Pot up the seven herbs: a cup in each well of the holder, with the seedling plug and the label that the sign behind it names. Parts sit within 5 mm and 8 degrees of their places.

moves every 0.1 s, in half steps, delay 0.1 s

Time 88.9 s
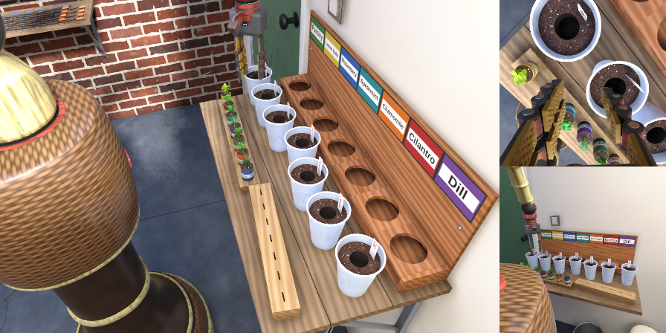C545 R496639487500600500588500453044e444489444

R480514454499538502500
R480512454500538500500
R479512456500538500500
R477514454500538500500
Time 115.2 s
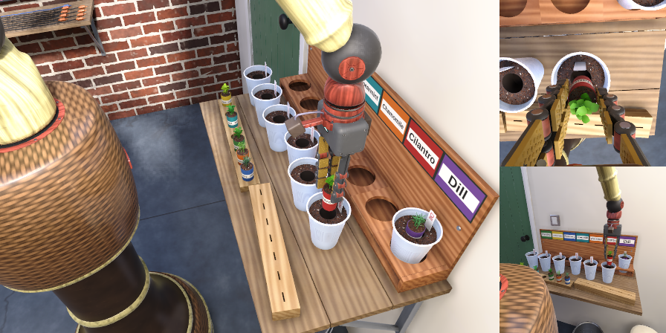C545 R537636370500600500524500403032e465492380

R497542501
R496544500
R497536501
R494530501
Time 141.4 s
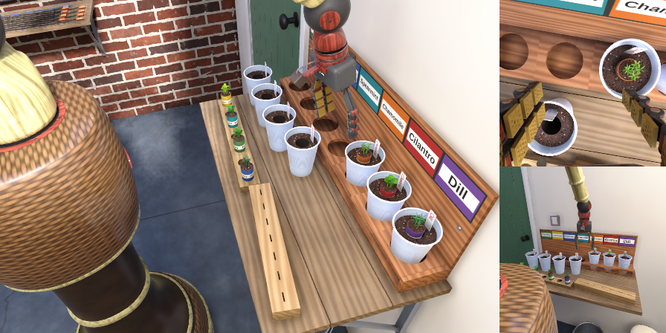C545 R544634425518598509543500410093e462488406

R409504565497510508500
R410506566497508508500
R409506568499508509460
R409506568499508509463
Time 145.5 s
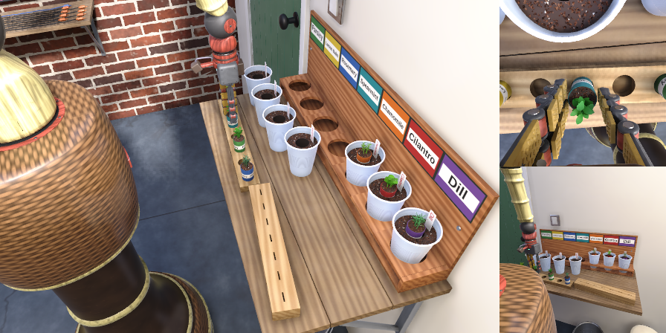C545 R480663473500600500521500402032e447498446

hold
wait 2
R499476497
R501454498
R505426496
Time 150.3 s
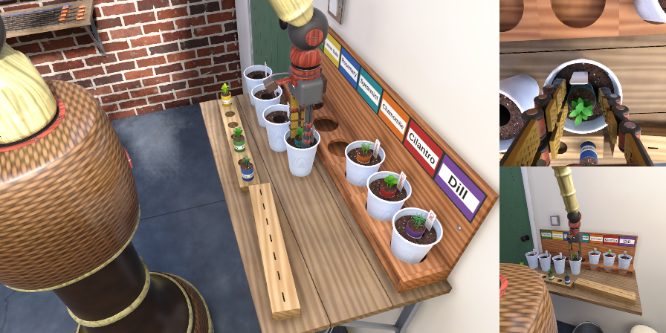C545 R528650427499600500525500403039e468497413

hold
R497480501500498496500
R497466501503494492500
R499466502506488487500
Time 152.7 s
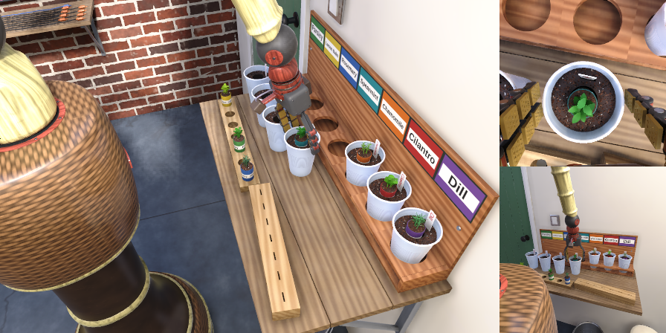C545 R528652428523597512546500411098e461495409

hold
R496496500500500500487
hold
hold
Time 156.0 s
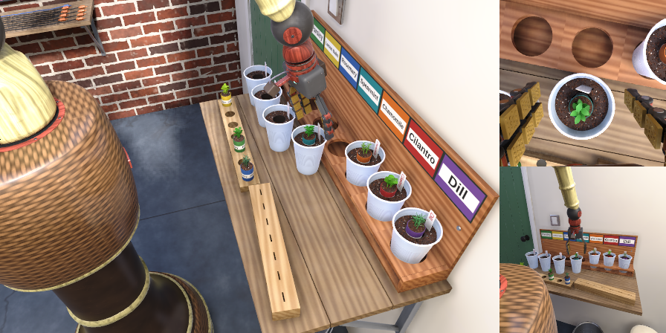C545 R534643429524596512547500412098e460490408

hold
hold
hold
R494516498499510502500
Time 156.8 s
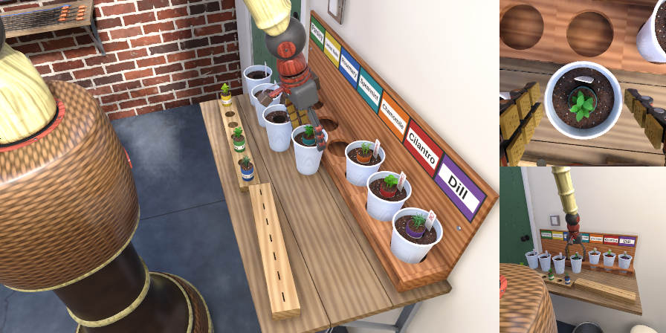C545 R533651429523597510539500408098e464495410

hold
hold
R496496500500500500487
hold
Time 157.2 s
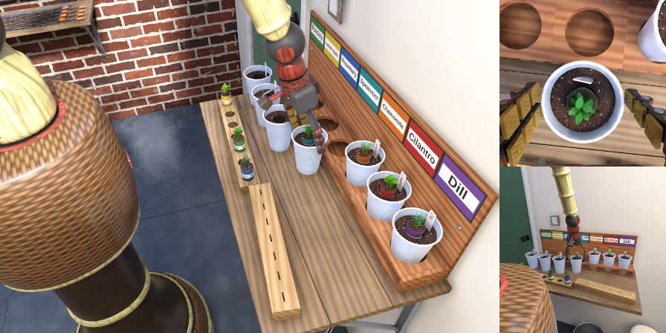C545 R533652429524597510539500408098e464495410

hold
hold
hold
hold
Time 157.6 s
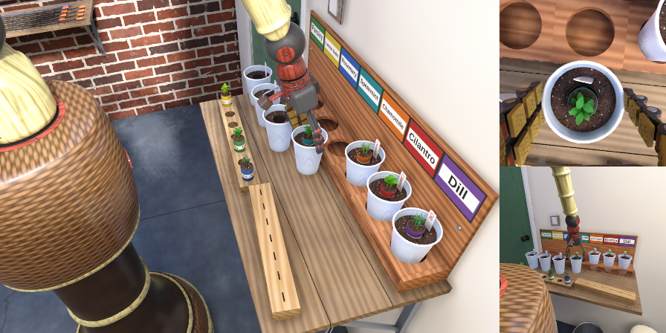C545 R533652429523597510539500408088e464495410

hold
R497496498500500500495
hold
hold
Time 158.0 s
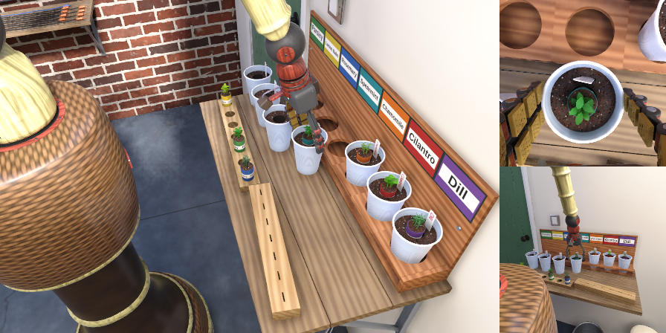C545 R533652429523597510539500408088e464495410

hold
R497474501
R497450501
R502424501500496500500
R504418500500492500500
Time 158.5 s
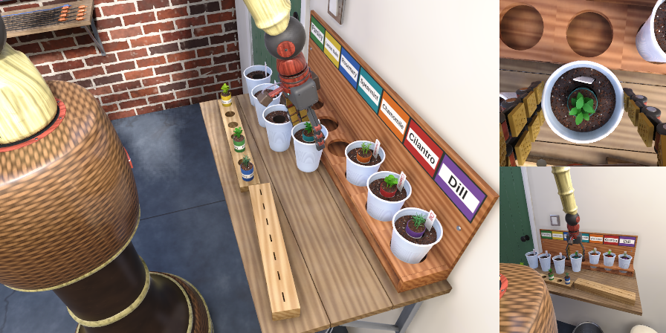C545 R533646429523597510539500408088e460489409

R525438506500492500500
R548468514500492500500
R573496523500492500500
R585504526501490498500
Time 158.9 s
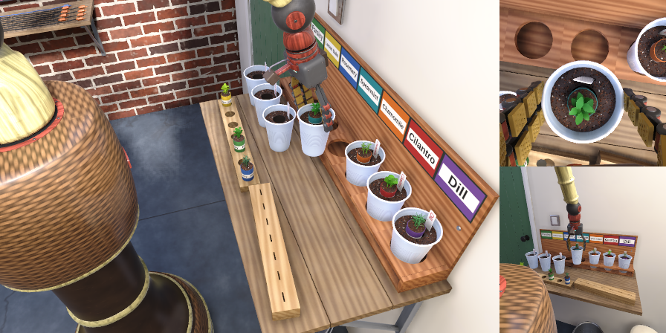C545 R540636431522597511545500411088e462489409

R568506520501492498500
R545498512
R518494505499498497500
hold
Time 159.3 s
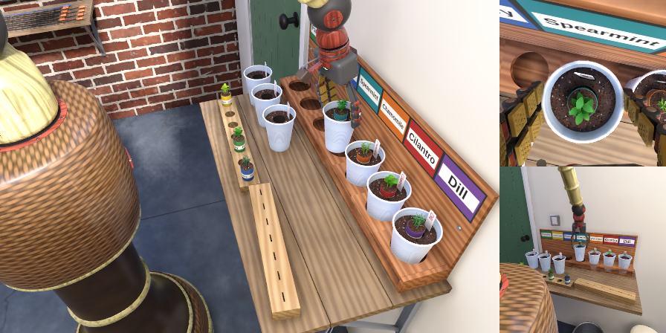C545 R554638435522597513548500413088e467495411

hold
hold
R505514503
R511532505
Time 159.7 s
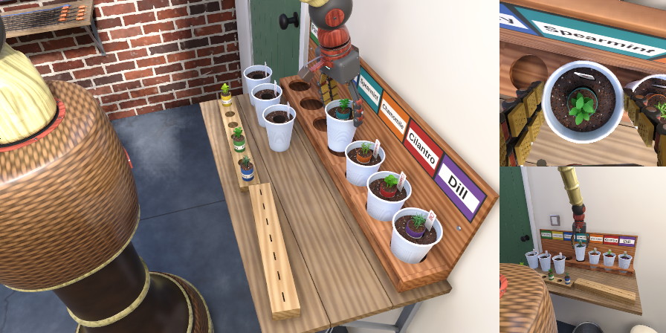C545 R554637435522597512549500413088e468496411

R508546503
R502544501501500498500
R494536498
R494522498501500498510
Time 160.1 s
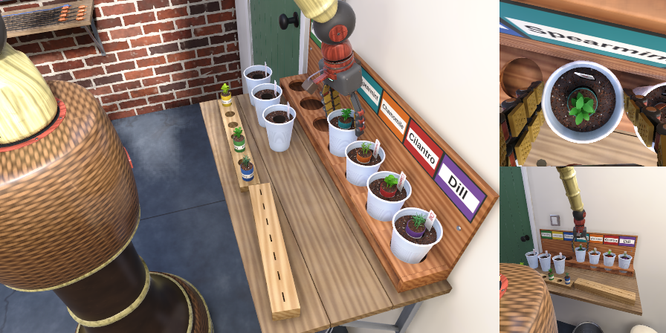C545 R556648435522597512549500413088e472503412

R496508500500500500505
R497500501
hold
hold
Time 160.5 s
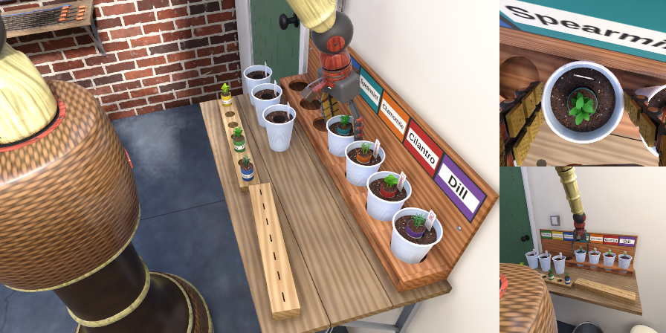C545 R556650435522597513549500413094e473504412

hold
hold
hold
R496476500
R496452500
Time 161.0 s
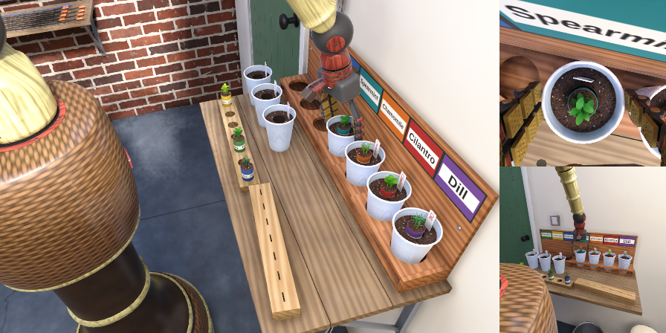C545 R556649435522597513549500413093e472503412

R496430500
R488426497
R469444492499502502500
R446474484500506504500
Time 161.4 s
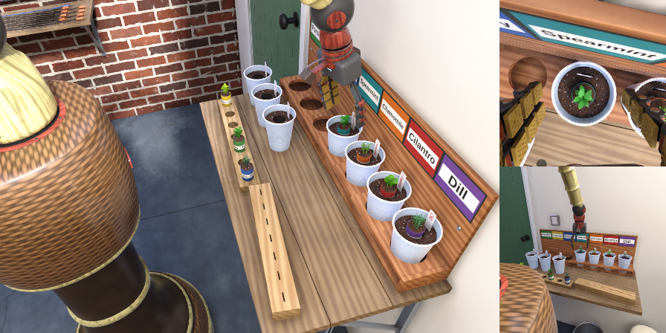C545 R553636434522597512549500413093e466493410

R421504478497510508500
R407518471495512511460
R396524469494514513460
R398522471495514511460
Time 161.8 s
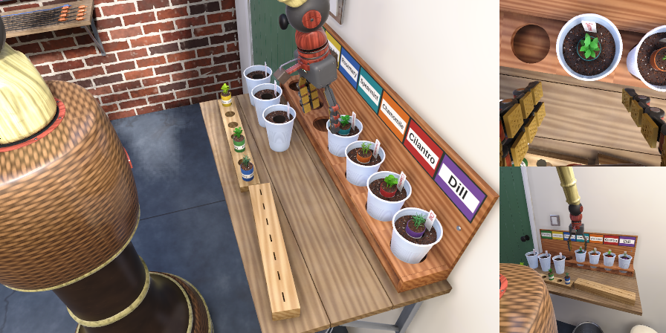C545 R535639429517598508541501409093e461488409

R398522471494514513500
R399524469496514514460
R399524469496514514462
R399524469494514513500
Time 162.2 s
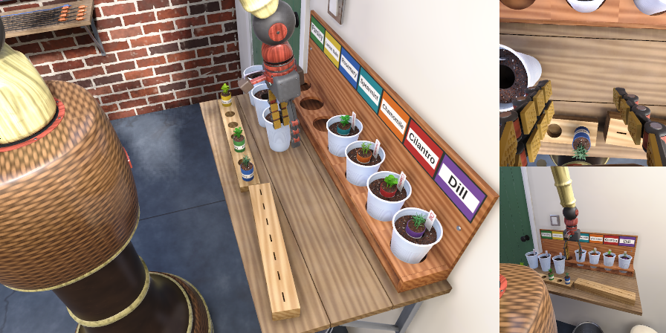C545 R514644423509600504531501405064e456485408

R402522471495514511500
R410520474495512511500
R429514478496510510500
R452508486498506506500
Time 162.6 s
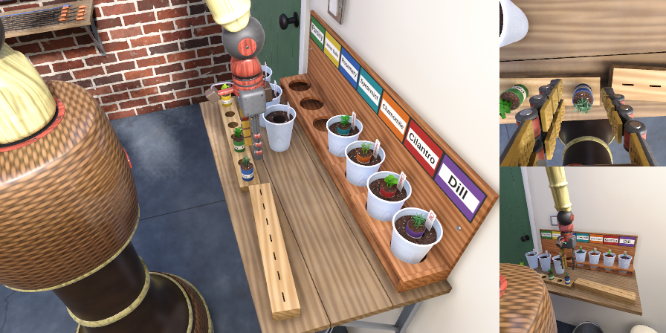C545 R495649417502600500522500403043e454484408

R475502494
hold
R498498499499500502500
hold
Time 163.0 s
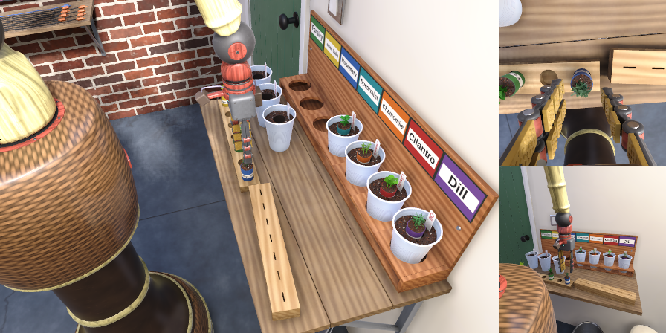C545 R492650416500600500521500402043e453484408

hold
R497514501
R494532501
R494546501
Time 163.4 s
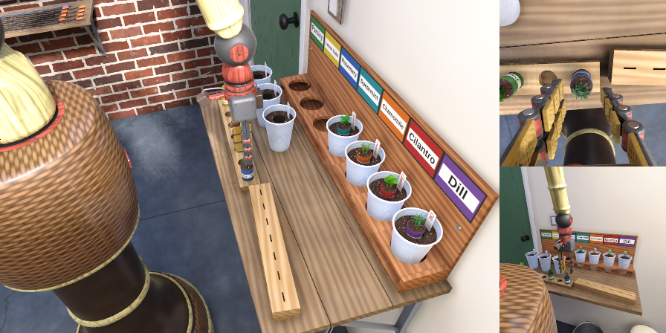C545 R492653417500600500521500402043e456487409

R499548502
R497540501
R496528500
R498512499
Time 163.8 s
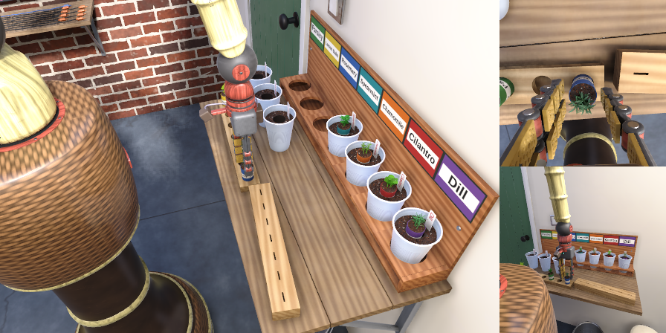C545 R492662417499600500521500402043e460494410

hold
hold
R498498499500502500487
R498498499
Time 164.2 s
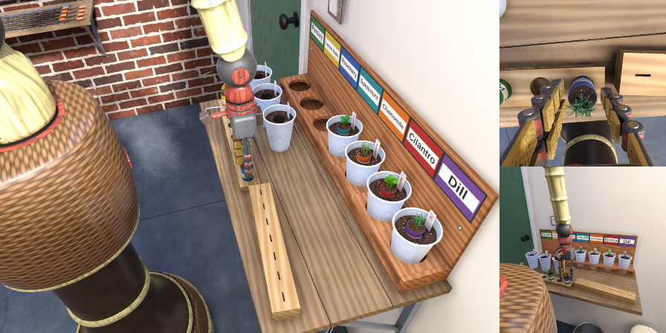C545 R492663417500600500521500402043e461495410

hold
hold
hold
hold
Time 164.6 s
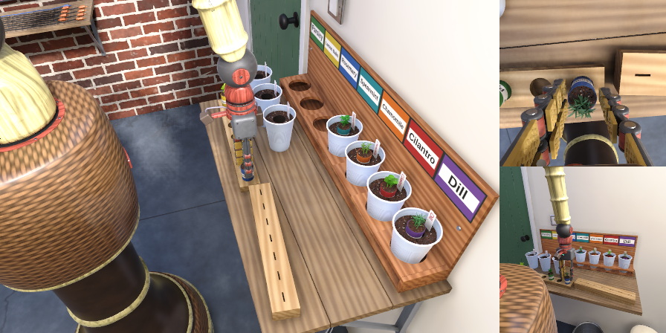C545 R492663417500600500520500402032e461495410

hold
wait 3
R497478501
R499456502
R503430507
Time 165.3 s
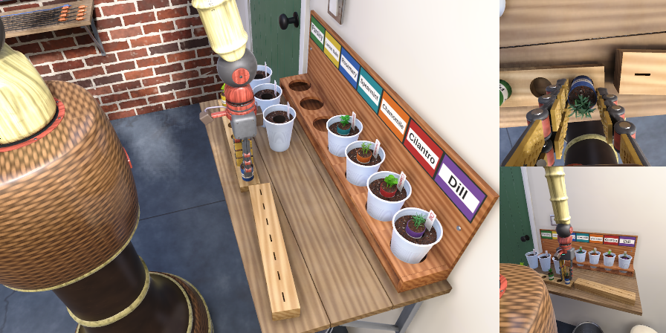C545 R492661417500600500520500402032e459491409

R506416513
R518418535
R533430556
R542440572
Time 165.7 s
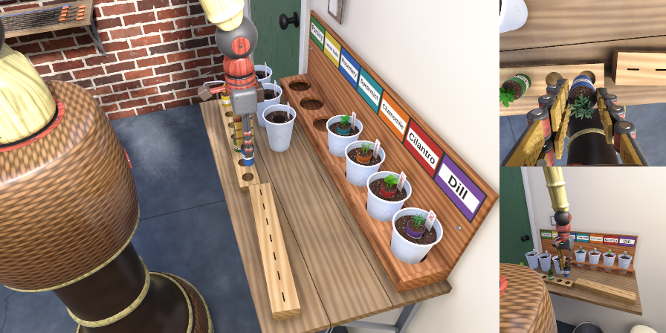C545 R495645422500600500520500402032e451481411

R546442577
R544450576
R544458576
R544476576
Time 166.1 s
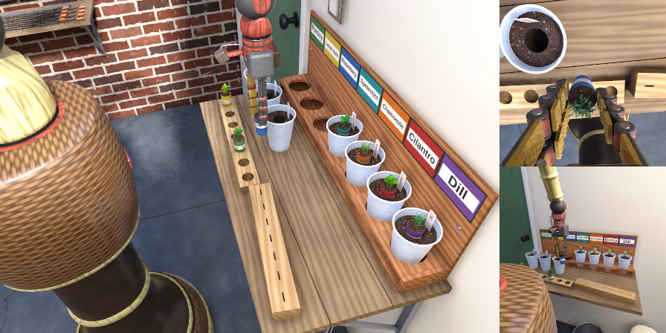C545 R505634438500600499520499402032e449479418

R542494572
R533506556
R523506538
R508502517
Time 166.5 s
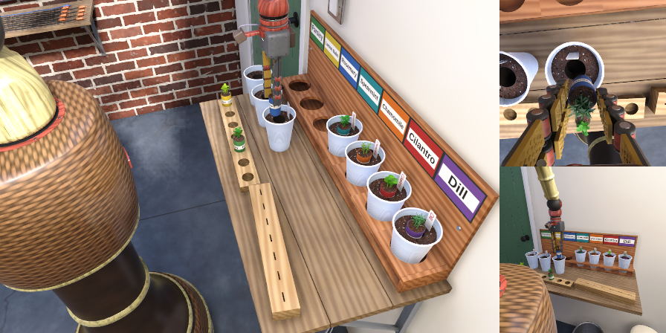C545 R514633452499600499520499402032e453484425

hold
R498494496
hold
hold
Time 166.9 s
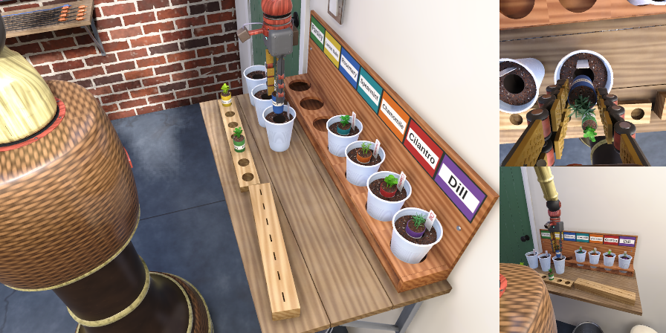C545 R514633453500600500520500402032e453484425

hold
R501498498
R500498496
hold
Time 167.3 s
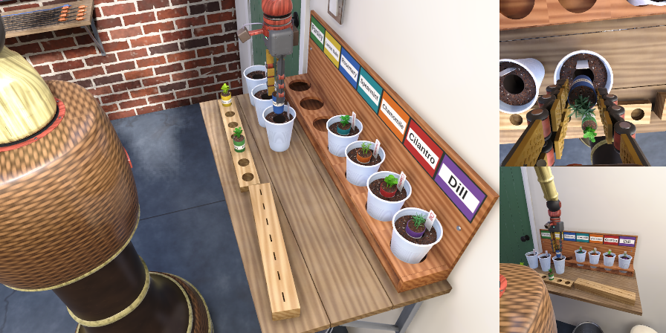C545 R515634453500600500520500402032e453484425

hold
R498496499
hold
R498506499
R499520497
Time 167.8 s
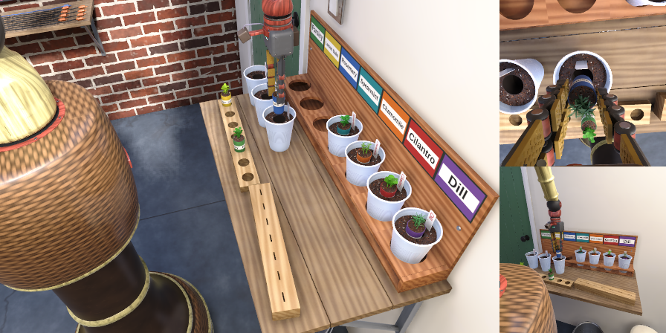C545 R515634453500600500520500402032e454485425

R498534496500498500500
R499542497
R499546497
R499542497501500498500
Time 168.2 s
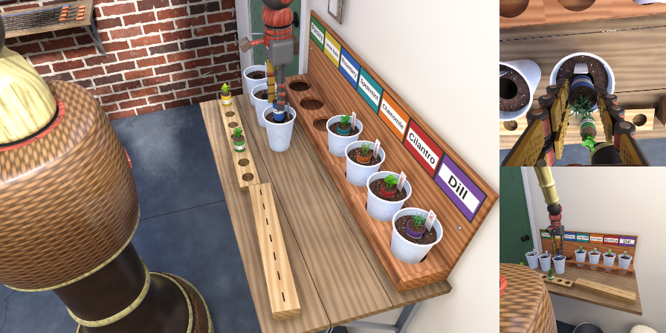C545 R515642453499600499521500402032e458491427

R497534498
R497524498
R497516498500500500507
hold
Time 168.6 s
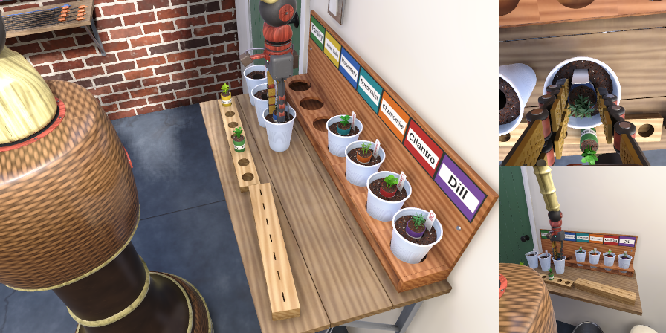C545 R515650453500600500521500402032e460495428

hold
hold
hold
hold
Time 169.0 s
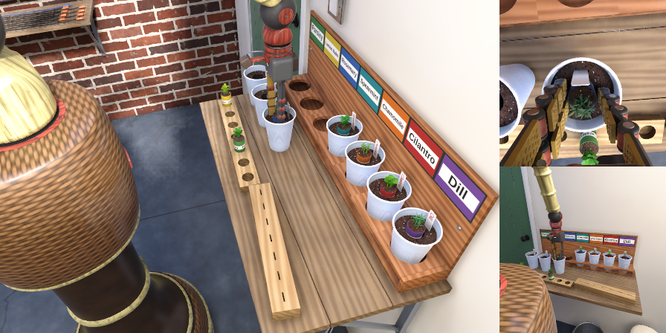C545 R515650453500600500521500402039e460495428

hold
hold
hold
hold
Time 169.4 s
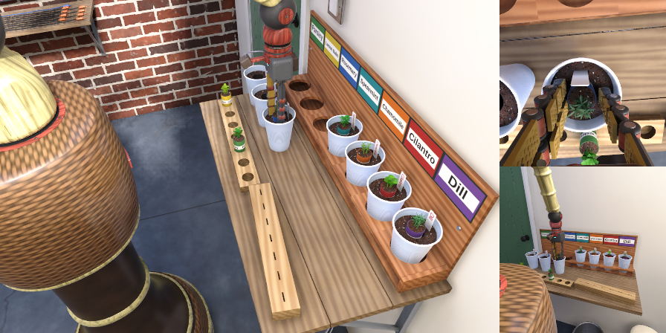C545 R515650453500600500521500402039e460495428

hold
R498494499
hold
hold
hold
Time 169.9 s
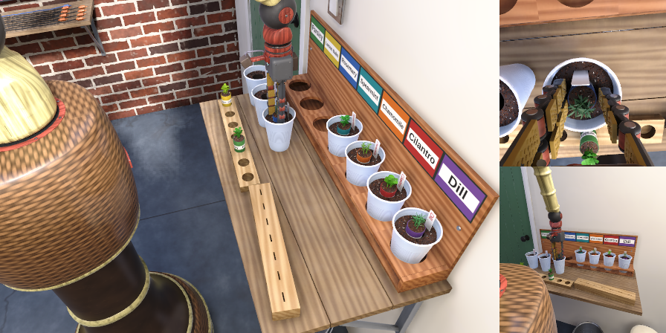C545 R515650453500600500521500402039e460495428

R499482497502498497500
R499466497503494492500
R499466497506488487500
R497480498506482483540
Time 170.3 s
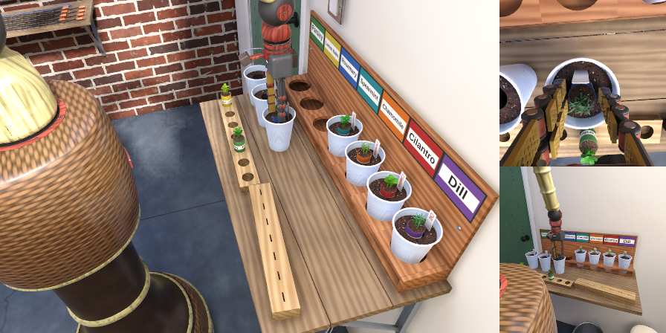C545 R515646453504600501524500403039e456490426

R498488499507478481540
R500490500507478481540
R503490499507480481540
R501488498507480481540
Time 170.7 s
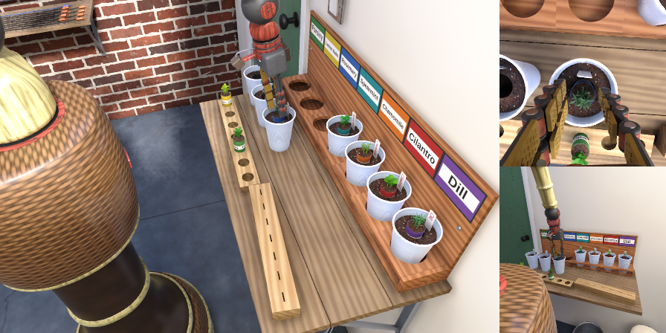C545 R515644453517598508539501408040e452487424

R499492497503488488540
R499494497500496496540
R498498499500500500540
hold
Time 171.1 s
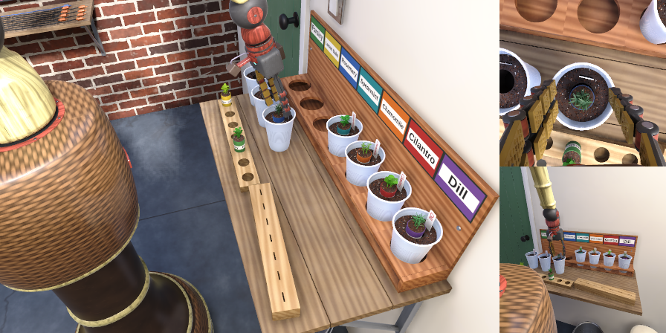C545 R515643453523597511546500411071e451486423

hold
hold
hold
hold
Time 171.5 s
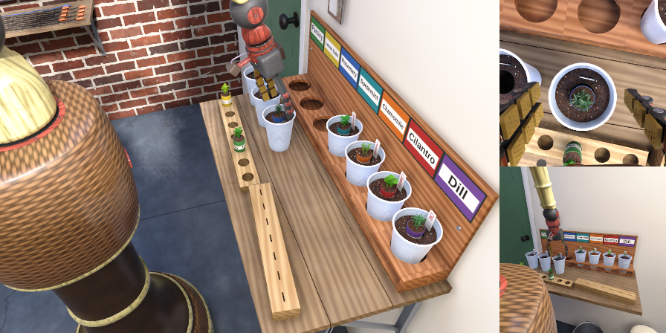C545 R515643453523597511545500411098e451486423

hold
R498518499
R498536499
R498544499500502500500
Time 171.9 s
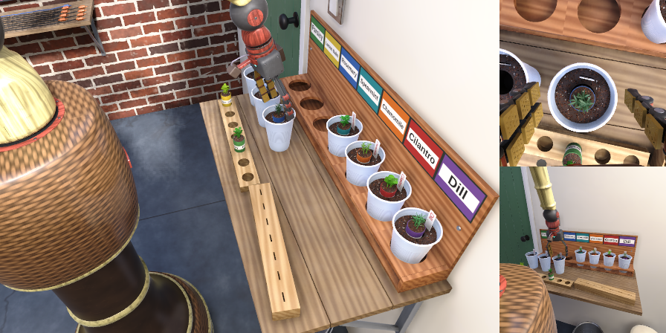C545 R515647453522597511545500411098e453489424

R500532500
R497518498501500498500
hold
hold
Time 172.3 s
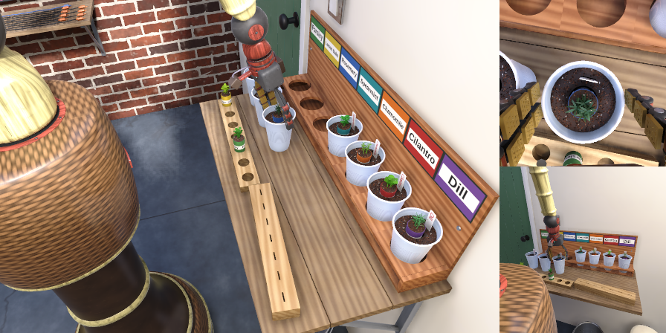C545 R515652453523597511545500411098e455492425

R499496497500500500487
hold
hold
hold
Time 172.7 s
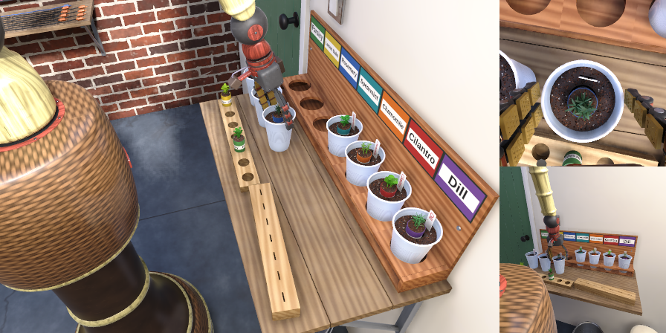C545 R515652453523597511545500411096e455492425

hold
R497496498
hold
hold
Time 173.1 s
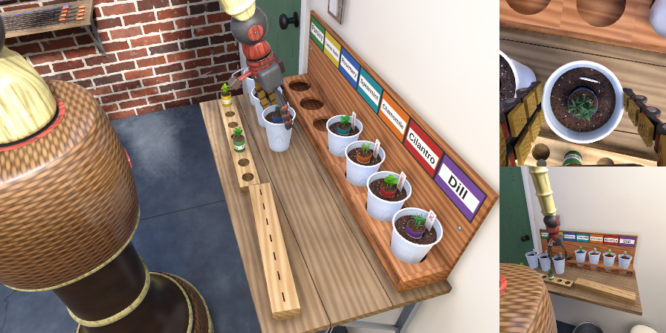C545 R515652453523597511545500411088e455492425

R499496497500500500496
hold
hold
hold
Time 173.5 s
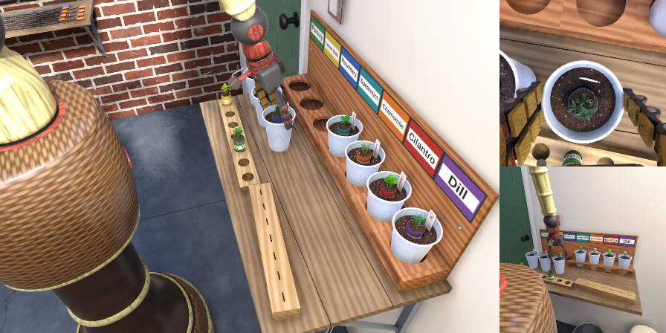C545 R515652453523597511545500411088e455492425

R498496499
hold
hold
hold
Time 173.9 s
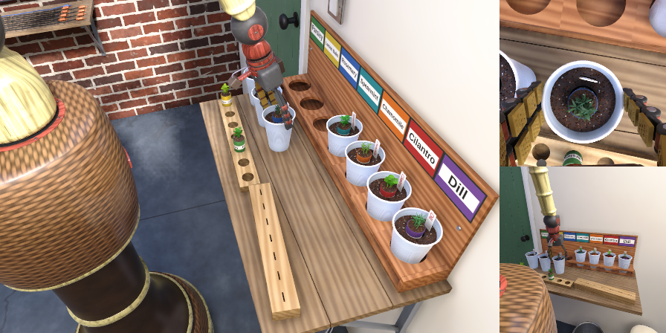C545 R515652453523597511545500410088e455492426

R499480497
R503460499
R519438503
R533428507500498500500
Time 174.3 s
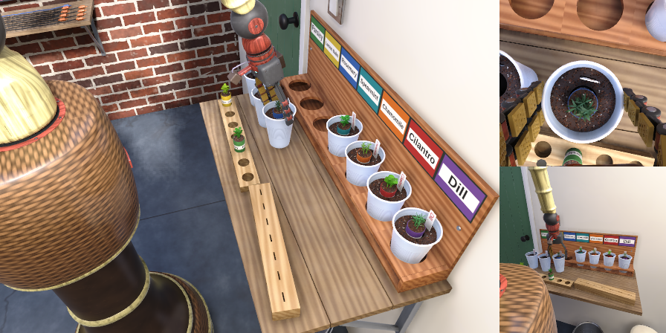C545 R516645454523597511545500411088e453488424

R550434511500496500500
R562450514500496500500
R573474516502496501500
R583494519
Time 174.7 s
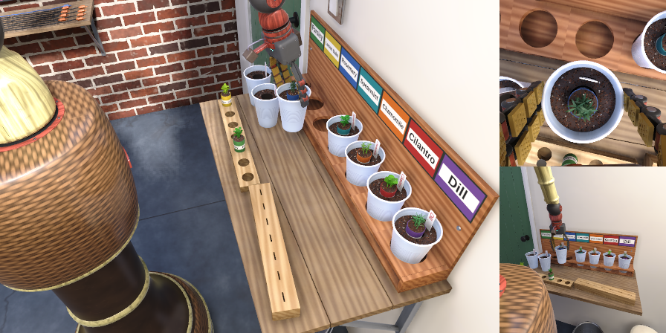C545 R529635457522597512547500412088e454486423

R579504517501496498500
R572504517
R552500512
R533498507
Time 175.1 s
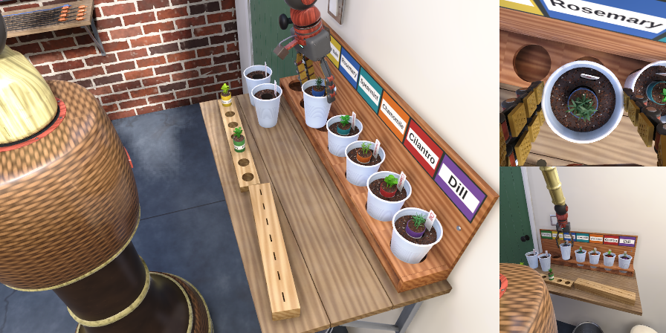C545 R545637461522597513549500413088e462494424

R515494502501498498500
hold
hold
hold
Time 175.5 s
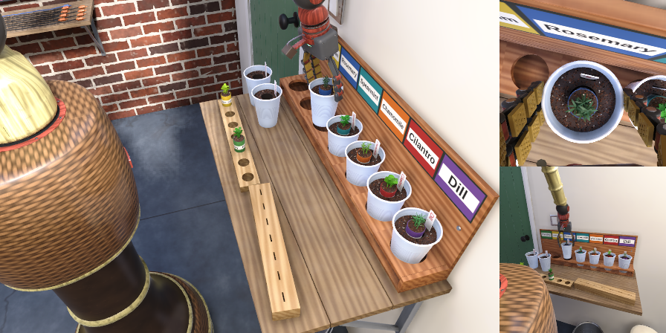C545 R547637461522597513550500413088e463495424

R509514501
R515530502
R512546500
R506546499
